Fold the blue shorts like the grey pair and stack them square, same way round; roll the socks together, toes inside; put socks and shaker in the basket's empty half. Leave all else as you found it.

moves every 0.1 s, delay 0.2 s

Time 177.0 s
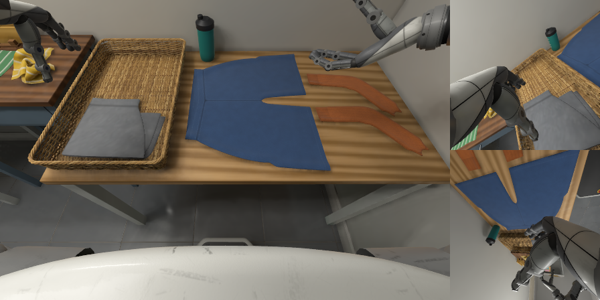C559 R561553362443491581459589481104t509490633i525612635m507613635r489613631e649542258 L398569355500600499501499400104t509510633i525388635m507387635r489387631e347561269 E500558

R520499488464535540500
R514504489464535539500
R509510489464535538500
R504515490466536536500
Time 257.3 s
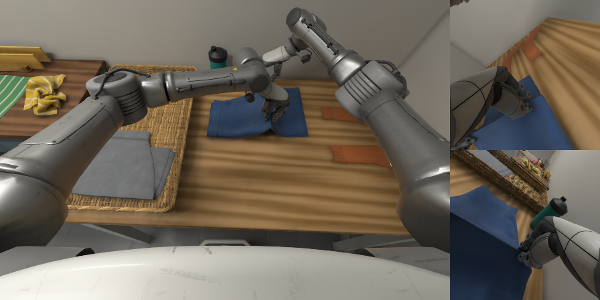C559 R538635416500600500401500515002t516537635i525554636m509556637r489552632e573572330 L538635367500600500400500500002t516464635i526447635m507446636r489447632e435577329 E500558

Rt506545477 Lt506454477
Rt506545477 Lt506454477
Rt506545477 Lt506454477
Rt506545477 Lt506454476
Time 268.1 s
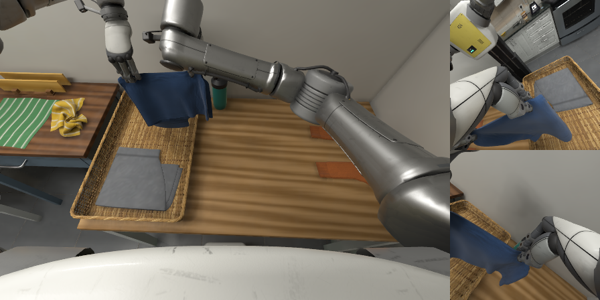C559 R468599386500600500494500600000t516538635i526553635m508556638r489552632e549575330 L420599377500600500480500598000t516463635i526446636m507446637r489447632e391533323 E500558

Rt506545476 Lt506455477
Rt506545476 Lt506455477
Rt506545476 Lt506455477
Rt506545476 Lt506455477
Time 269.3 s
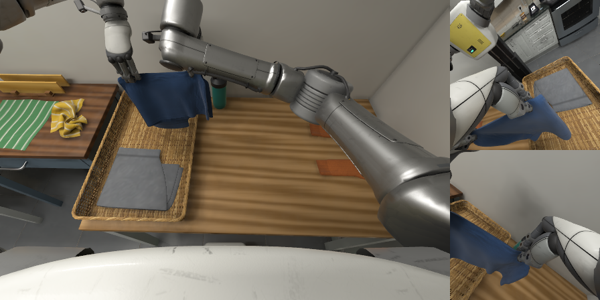C559 R467599386500600500494500600000t516538635i526553635m508556638r489552632e547575330 L419599377500600500480500598000t516463635i526446636m507446637r489447632e389533322 E500558

Rt506545476 Lt506455477 B479552473
Rt506545476 Lt506455477 B477558470
Rt506545476 Lt506455477 B475561468
Rt506545476 Lt506455477 B474563467
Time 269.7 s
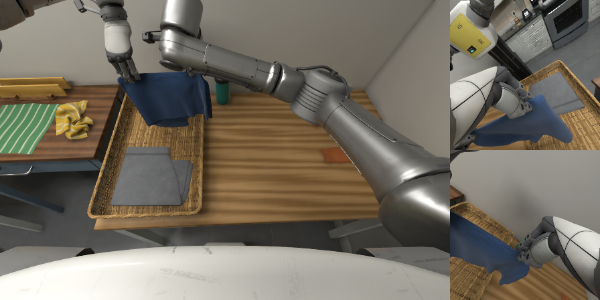C559 R468599386500600500494500600000t516538635i526553635m508556638r489552632e549575331 L420599377500600500480500598000t516462635i526446636m507446637r489447632e391533323 E500558

Rt506545476 Lt506456477 B474563467
Rt506545476 Lt506456477 B475562468
Rt506545476 Lt506456477 B477558470
Rt506545476 Lt506456477 B478553473
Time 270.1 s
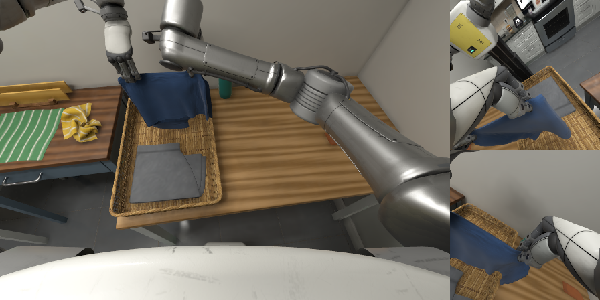C559 R468599387500600500494500600000t516538635i526553635m508556638r489552632e549575331 L420599377500600500480500598000t516462635i526446636m507445637r489447632e392533323 E500558

Rt506545476 Lt506456477 B481547476
Rt506545476 Lt506456477 B484539479
Rt506545476 Lt506456477 B487530484
Rt506545476 Lt506456477 B491520490
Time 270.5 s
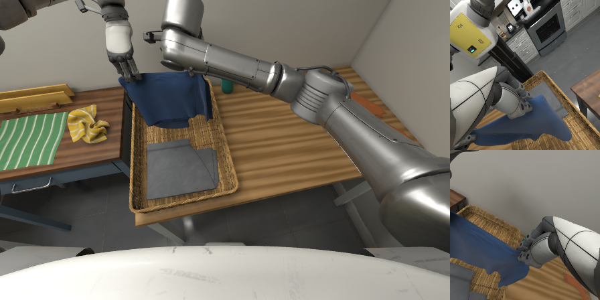C559 R469599387500600500494500600000t516538635i527553635m508556638r489552632e551576331 L420599378500600500480500598000t516462635i526446636m507445637r489447632e393533323 E500558

Rt506545476 Lt506456477 B496510495
Rt506545476 Lt506456477
Rt506545476 Lt506456477
Rt506545476 Lt506456477
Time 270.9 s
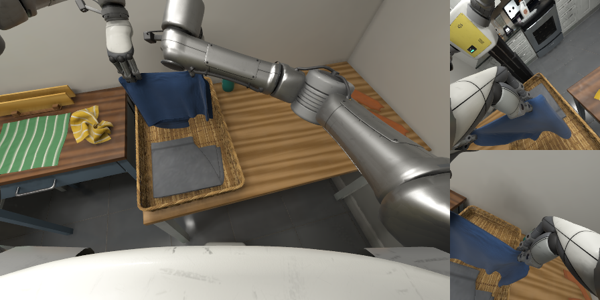C559 R469599387500600500494500600000t516538635i527553635m508556638r489552632e551576331 L421599378500600500480500598000t516462635i526446636m507445637r489447632e393533324 E500558

Rt506545476 Lt506456477
Rt506545476 Lt506456477
Rt506545476 Lt506456477
Rt506545476 Lt506456477
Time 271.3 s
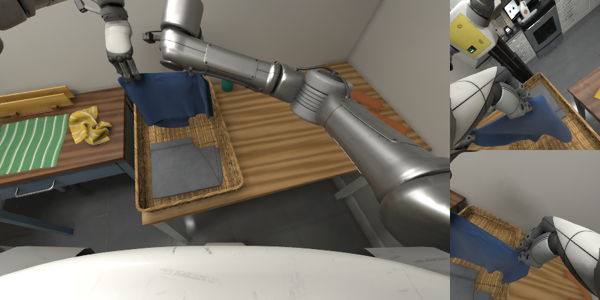C559 R468599386500600500494500600000t516538635i527553635m508556638r489552632e549575330 L420599377500600500480500598000t516462635i526446636m507445637r489447632e391533322 E500558

Rt506545476 Lt506456477
Rt506545476 Lt506456477
Rt506545476 Lt506456477
Rt506545476 Lt506456477
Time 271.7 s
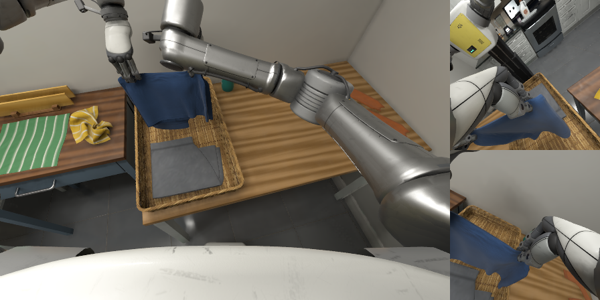C559 R468599386500600500494500600000t516538635i527553635m508556638r489552632e549575330 L420599377500600500480500598000t516462635i526446636m507445637r489447632e391533323 E500558

Rt506545476 Lt506456477
Rt506545476 Lt506456477
Rt506545476 Lt506456477
Rt506545476 Lt506456477
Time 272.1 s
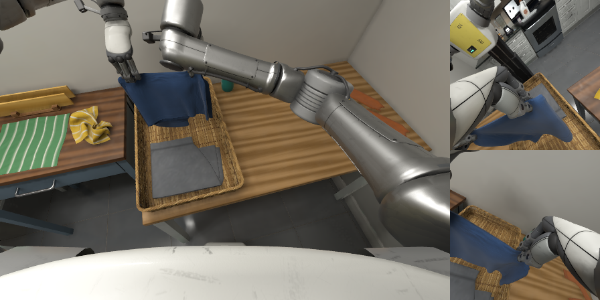C559 R468599386500600500494500600000t516538635i527553635m508556638r489552632e549575330 L420599377500600500480500598000t516462635i526446636m507445637r489447632e391533323 E500558

Rt506545476 Lt506456477
Rt506545476 Lt506456477
Rt506545476 Lt506456477
Rt506545476 Lt506456477
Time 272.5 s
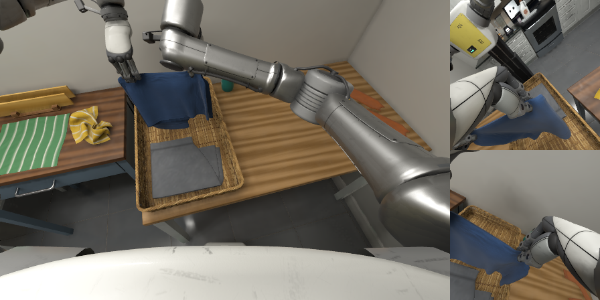C559 R468599386500600500494500600000t516538635i527553635m508556638r489552632e549575330 L420599377500600500480500598000t516462635i526446636m507445637r489447632e391533323 E500558

Rt506545476 Lt506456477
Rt506545476 Lt506456477
Rt506545476 Lt506456477
Rt506545476 Lt506456477
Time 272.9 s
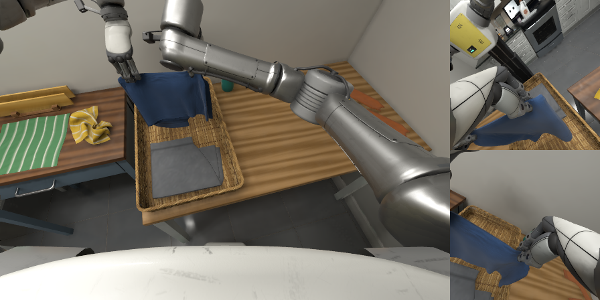C559 R468599386500600500494500600000t516538635i527553635m508556638r489552632e549575330 L420599377500600500480500598000t516462635i526446636m507445637r489447632e391533323 E500558

Rt506545476 Lt506456477
Rt506545476 Lt506456477
Rt506545476 Lt506456477
Rt506545476 Lt506456477
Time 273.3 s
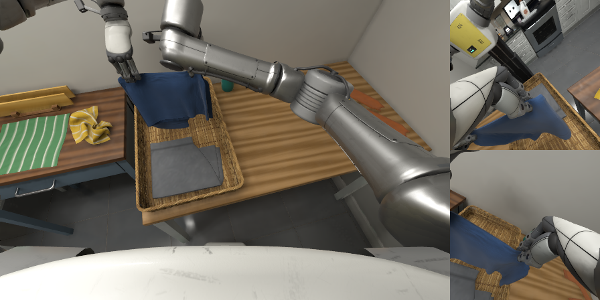C559 R468599386500600500494500600000t516538635i527553635m508556638r489552632e549575330 L420599377500600500480500598000t516462635i526446636m507445637r489447632e391533323 E500558

Rt506545476 Lt506456477
Rt506545476 Lt506456477
Rt506545476 Lt506456477
Rt506545476 Lt506456477
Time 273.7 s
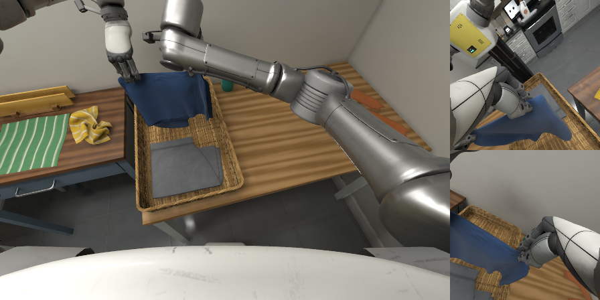C559 R468599386500600500494500600000t516538635i527553635m508556638r489552632e549575330 L420599377500600500480500598000t516462635i526446636m507445637r489447632e391533323 E500558

Rt506545476 Lt506456477
Rt506545476 Lt506456477
Rt506545476 Lt506456477
Rt506545476 Lt506456477
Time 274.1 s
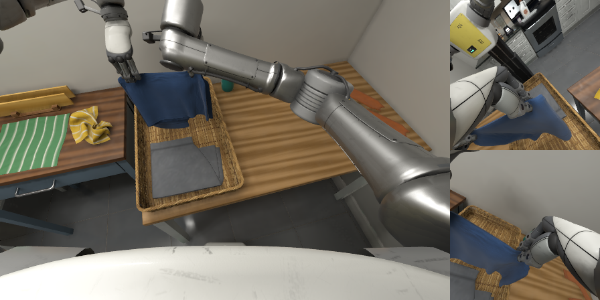C559 R468599386500600500494500600000t516538635i527553635m508556638r489552632e549575330 L420599377500600500480500598000t516462635i526446636m507445637r489447632e391533323 E500558

Rt506545476 Lt506456477
Rt506545476 Lt506456477
Rt506545476 Lt506456477
Rt506545476 Lt506456477
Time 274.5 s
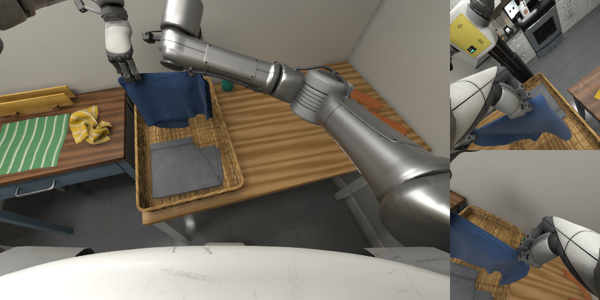C559 R468599386500600500494500600000t516538635i527553635m508556638r489552632e549575330 L420599377500600500480500598000t516462635i526446636m507445637r489447632e391533323 E500558

Rt506545476 Lt506456477
Rt506545476 Lt506456477
Rt506545476 Lt506456477
Rt506545476 Lt506456477
Rt506545476 Lt506456477
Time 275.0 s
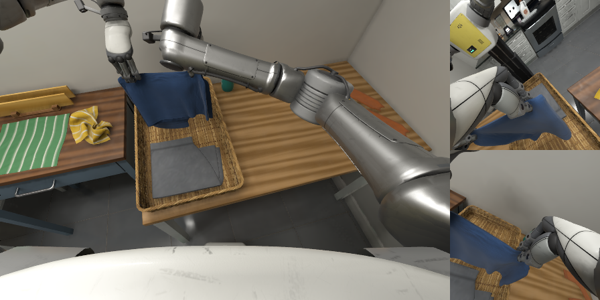C559 R468599386500600500494500600000t516538635i527553635m508556638r489552632e549575330 L420599377500600500480500598000t516462635i526446636m507445637r489447632e391533323 E500558

R501499501501500500500t506545476 L501499499501500501500t506456477
R499499505503500500500t506545476 L499499503503500501500t506456477
R497499509504499501500t506545476 L498499506504500501500t506456477
R497499511505499501500t506545476 L497499506505500501500t506456477
R497500511505499501500t506545476 L497499506505500501500t506456477
R497501511505499502500t506545476 L497500507506500501500t506456477
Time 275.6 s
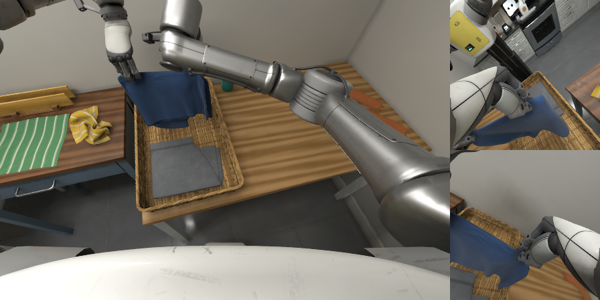C559 R467599390500600504493496600000t516538635i527553635m508556638r489552632e548575331 L419599380499600504480496598000t516462635i526446636m507445637r489447632e391533323 E500558

R497501510506499502500t506545476 L498501507506499501500t506456477
R498502510506499501500t506545476 L498501506506499502500t506456477
R498502510506499501500t506545476 L498501507506500502500t506456477
R498502510506499502500t506545476 L498501507506500501500t506456477
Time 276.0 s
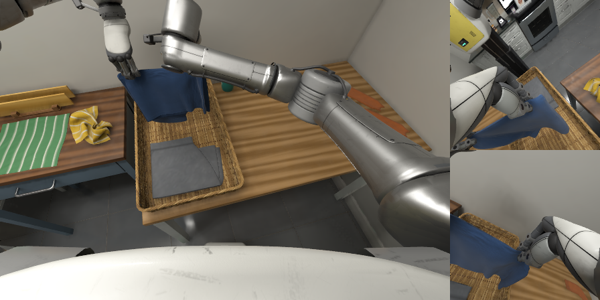C559 R465600395498599512492488599000t516538635i527553635m508556638r489552632e548576330 L417600383498599512479488597000t516462635i526446636m507445637r489447632e390533322 E500558

R498503510506499502500t506545476i491476487 L499502507506500501500t506456477
R499504509506499502500t506545476 L498503507506500502500t506456477
R499505509507500501500t506544476 L499505508507500502500t506456477
R499507510507500501500t506544477 L499508509507500501500t506456477
